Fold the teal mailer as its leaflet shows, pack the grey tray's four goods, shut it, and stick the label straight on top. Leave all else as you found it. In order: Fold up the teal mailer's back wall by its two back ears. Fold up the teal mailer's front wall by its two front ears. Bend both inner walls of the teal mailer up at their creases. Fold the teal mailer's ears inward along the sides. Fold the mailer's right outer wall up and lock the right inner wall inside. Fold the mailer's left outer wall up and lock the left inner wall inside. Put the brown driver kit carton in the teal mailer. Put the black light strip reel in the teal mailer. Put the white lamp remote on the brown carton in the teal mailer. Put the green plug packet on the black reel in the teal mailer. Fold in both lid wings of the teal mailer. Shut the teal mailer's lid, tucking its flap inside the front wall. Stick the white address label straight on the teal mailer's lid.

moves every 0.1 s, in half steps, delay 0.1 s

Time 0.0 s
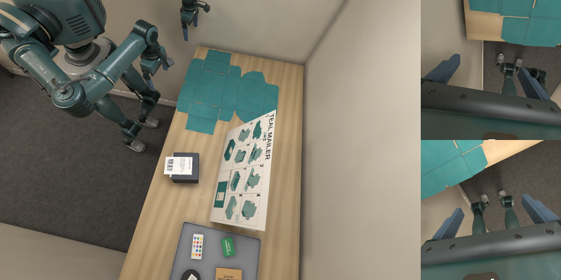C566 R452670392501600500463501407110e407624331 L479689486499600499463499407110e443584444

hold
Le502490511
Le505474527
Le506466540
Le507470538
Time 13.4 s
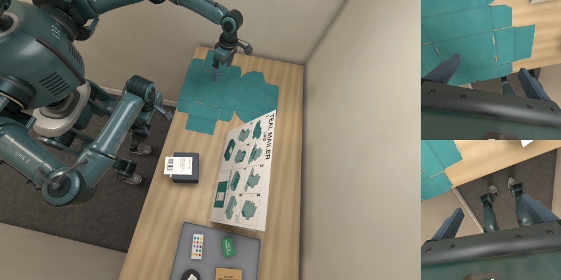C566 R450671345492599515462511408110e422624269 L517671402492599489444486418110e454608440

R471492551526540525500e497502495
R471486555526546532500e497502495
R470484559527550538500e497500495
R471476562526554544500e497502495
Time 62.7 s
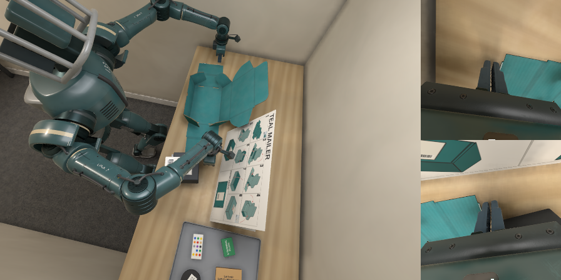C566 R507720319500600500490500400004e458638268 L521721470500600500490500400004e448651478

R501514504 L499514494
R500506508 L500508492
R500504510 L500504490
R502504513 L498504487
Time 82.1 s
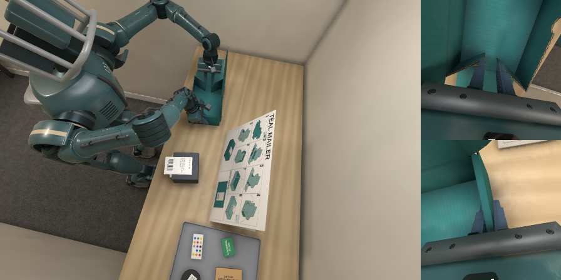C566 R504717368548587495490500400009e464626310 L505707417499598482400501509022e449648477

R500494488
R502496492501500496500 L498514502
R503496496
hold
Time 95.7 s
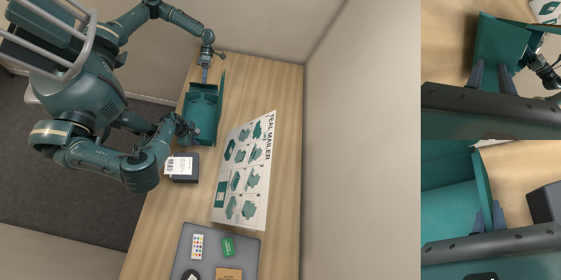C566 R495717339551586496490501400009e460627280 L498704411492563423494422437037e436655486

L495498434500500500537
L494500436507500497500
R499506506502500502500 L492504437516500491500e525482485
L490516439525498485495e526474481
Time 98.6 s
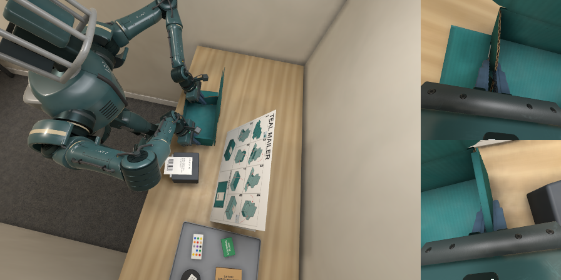C566 R495717339550586495490500400009e461627281 L500718395551586494489500401009e458641466

L502546511
L503540517503496505497
L502534519
L502532519
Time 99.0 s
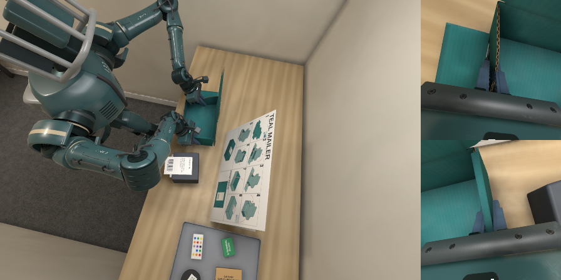C566 R495717340550586495490500400009e461627281 L500720394550586493489499401007e459642465

hold
hold
hold
L501540515
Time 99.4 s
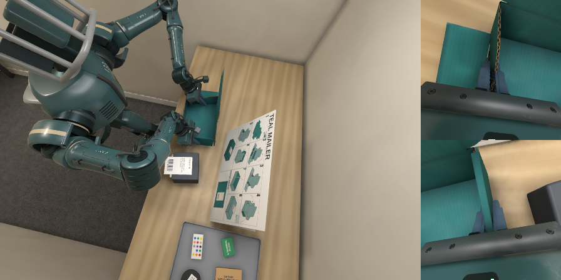C566 R495717340550586495490500400009e461627281 L500720394550586493489498401006e459642466

L501548515504496501505e507518493
L501550515
L501550516
hold
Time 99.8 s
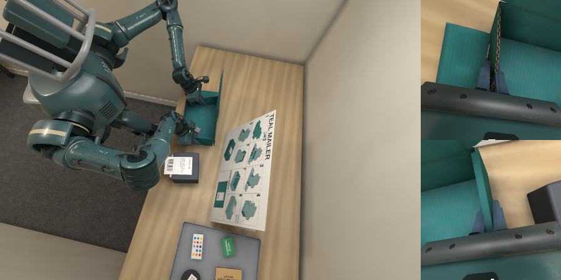C566 R495717340550586495490500400009e461627281 L500720394549587493488498401006e459642465

L501548516504496499505
L501548516505496497505
L502546519505494497497
hold
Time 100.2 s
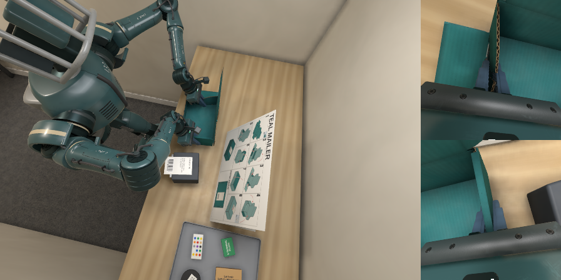C566 R495717340550586495490500400009e461627281 L500721394549587493488499401007e459642465

hold
hold
L499532514
L500518512
L498506508502496498506
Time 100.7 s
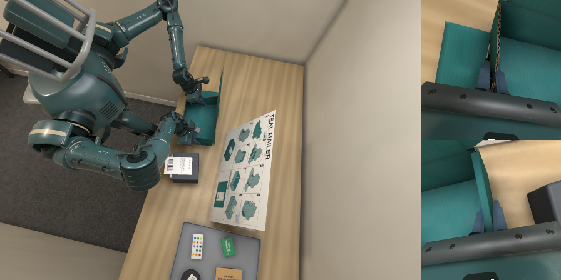C566 R495717340550586495490500400009e461627281 L500721394549587493488499401007e459642465

L497494505
L495486505
L495478503503496496497
L494476499e498482500
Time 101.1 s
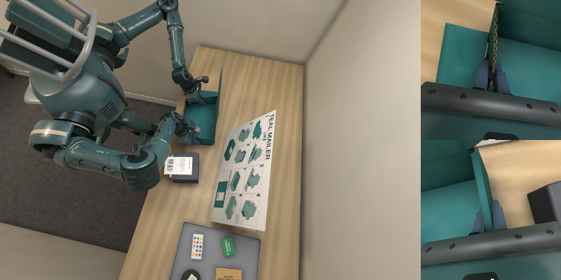C566 R495717340550586496491500400009e461627281 L499719394549587494489499401012e459641465

L493476496e498480498
L491476494
L491476494
R500506500500502502497 L495486495
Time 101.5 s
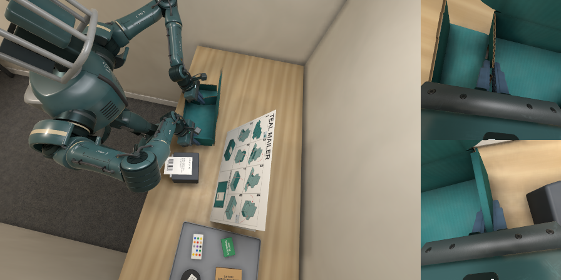C566 R495717339550586496491500400009e460626280 L498714394550587495490500400007e458638465

R500506500500502502497
R500506500500502502497
R500506500500500502497
R500506500500500502497
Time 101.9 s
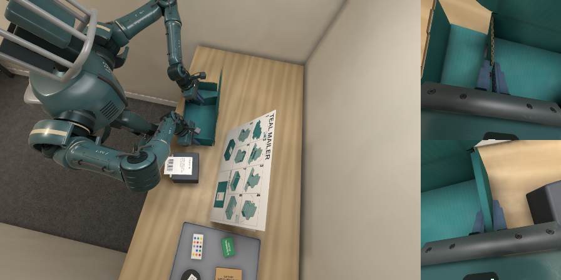C566 R495717339550586496491500400009e461626280 L497712393550587495490500400007e458637465

hold
hold
R500506500500502502497 L497476504500500500505
R500506500500502502497 L492452509500500500540
L492446511502508502540
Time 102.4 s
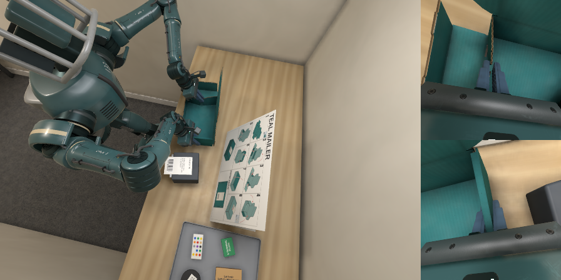C566 R495717339550586495490500400009e461627280 L496707394550587495490500400016e456635467

L494460509504520503540
L498476510507536505535
L502490511510552510500e470490527
L504498511512558511500
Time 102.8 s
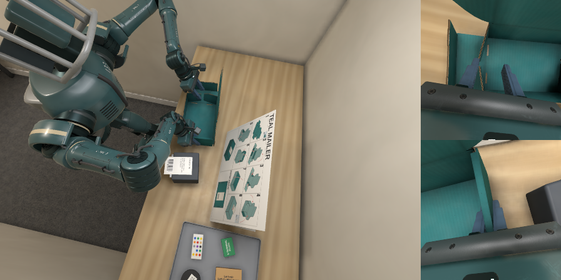C566 R495717339550586495490500400009e461627280 L496701396544589488466504406052e450632472

L502498511512560511500
L502498513512562511500
L502498513512562511500
L501500515512562511500
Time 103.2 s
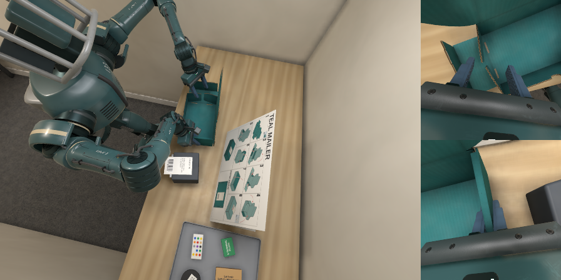C566 R495717339550586495490500400009e460627280 L496700398531593479432507427060e447632475

L501500515513562509500e500500500
L501498515513562509500
L501496515512562511500
L501498516512560511500
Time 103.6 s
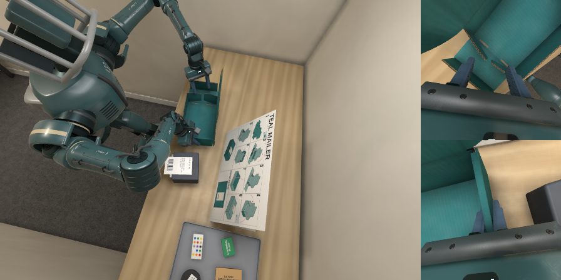C566 R495717339550586495490500401009e461627280 L496699401515596477407506465060e447633476

L501502516511558508500
L501514515509550508500
L502532511507538505500e517506485
L503554505505520503500
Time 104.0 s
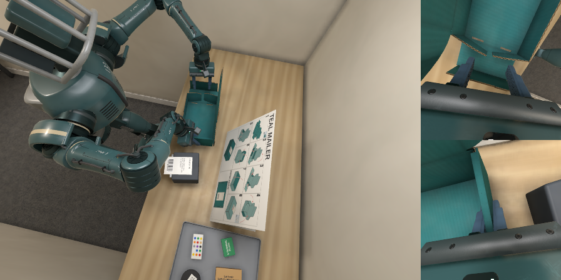C566 R495717339550586495490500401009e461627280 L496701405500598481400501503060e450635473

L502568498502506500504
L500558480
L500536459500500500540
L499520445500500498540
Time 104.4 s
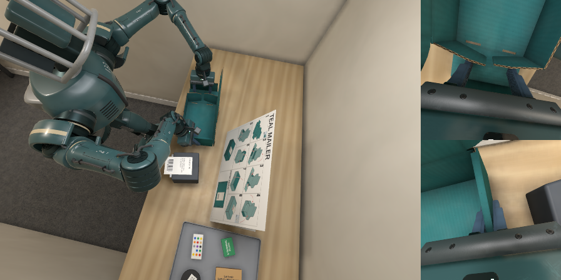C566 R495717339550586495490500401009e461627281 L496713402498598482400500509069e454638471

L497512442500500498535e531496459
L496506450e526494462
L498504459e520496469
L497504465
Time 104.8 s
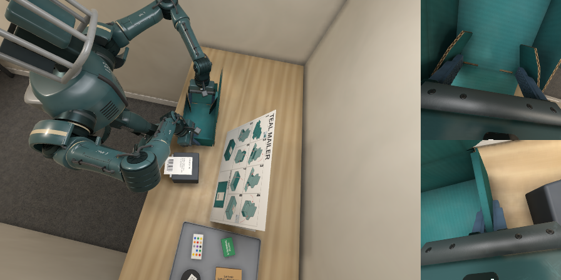C566 R495717339550586495490500400009e460627280 L496715391499599483400500509105e460638463

L498504467
L498504469
L497502473
L497502483
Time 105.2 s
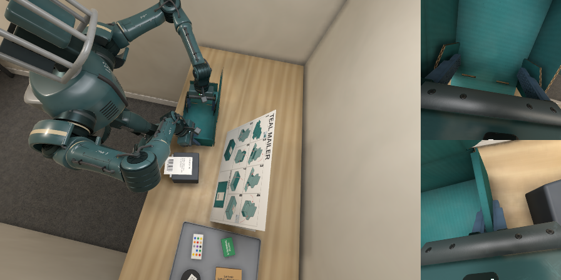C566 R495717339550586495490500401009e461627280 L495716385499599483400500509108e463638458

L500500492
hold
hold
L502498511500500500497
L504496523
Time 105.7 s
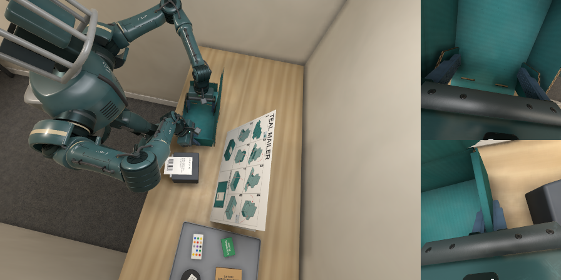C566 R495717339550586495490500401009e461627280 L495716383499598483400500509108e464638456

L504496531500500500497
L504496531
L504496531500500500497
L504494531
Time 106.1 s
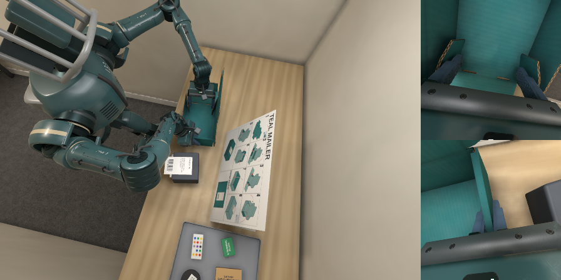C566 R495717339550586495490500401009e461627280 L496715389499598482400500509102e461639461

L503490537500500500497e481490523
L504482544e476490528
L504472544500500502497e473492531
L502460539e474488528
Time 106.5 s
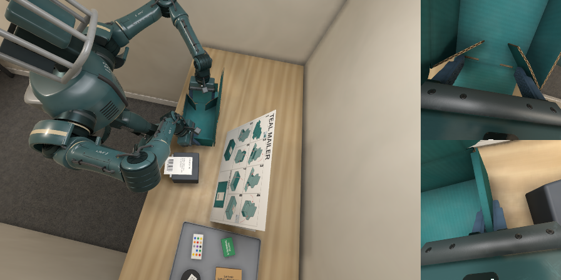C566 R495717339550586495490500401009e460627280 L496713397499598482400501509095e457637466

L500440531502498500497
L498424520502492498500
L499434514500480498497
L502458513501466496500
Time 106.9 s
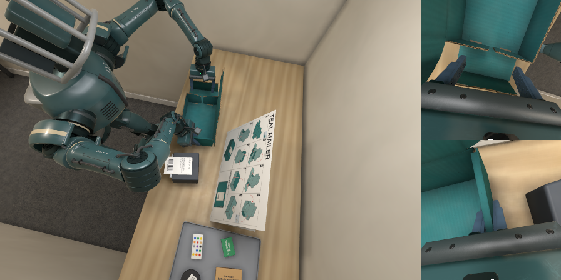C566 R495717339550586495490500401009e461627280 L496700403499598483400501507089e452634471

L502480513501452494497
L504494511501442494500e484484509
L506500511501438494497e486484507
L506502511502438492500e489486506
